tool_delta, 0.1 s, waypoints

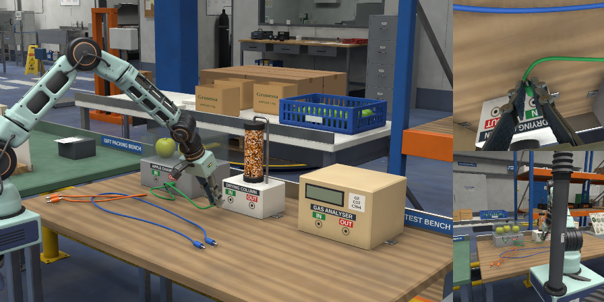R -34 596 1903, 32 88 35, -73 0 68, 14. Base. Camera 651, 0 22 97, 100 0 0

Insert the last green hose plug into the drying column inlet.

R498501503500500499486 B500500500
